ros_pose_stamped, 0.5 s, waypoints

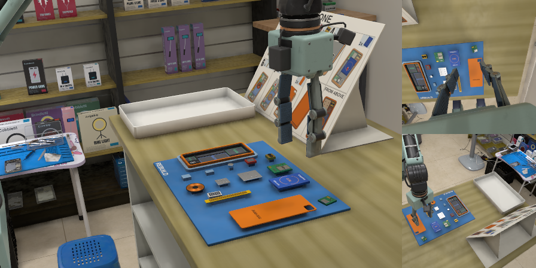R 593 -74 128, -1 0 -100, 13 -99 0, 64. Camera 150 -782 467, 33 87 -36, 93 -37 -7
pose: {position: {x: 0.5933, y: -0.0744, z: 0.1277}, orientation: {x: 0.998, y: 0.066, z: -0.003, w: 0.000}}
gripper: {position: 0.0638}

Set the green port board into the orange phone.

pose: {position: {x: 0.6345, y: -0.1038, z: 0.0607}, orientation: {x: 0.997, y: 0.080, z: 0.002, w: 0.001}}
